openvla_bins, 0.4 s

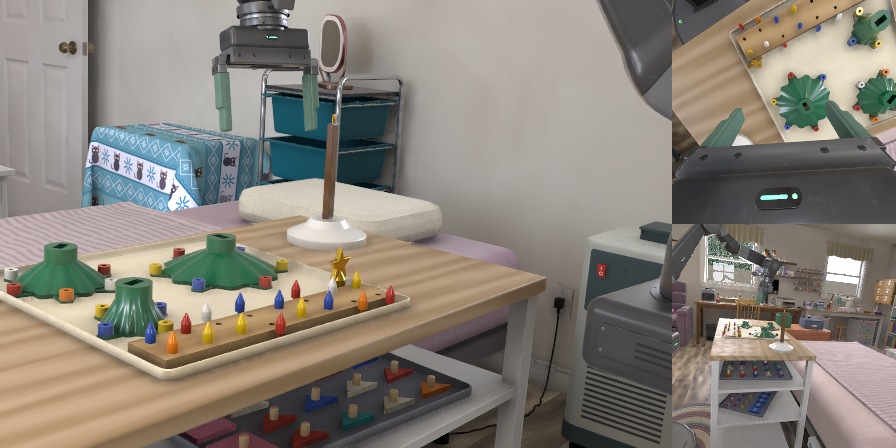R -88 -135 1208, 5 100 1, -89 5 -45, 110. Base. Camera 1158, 6 -97 -22

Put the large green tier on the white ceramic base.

101 167 138 92 171 125 140 128 128 128
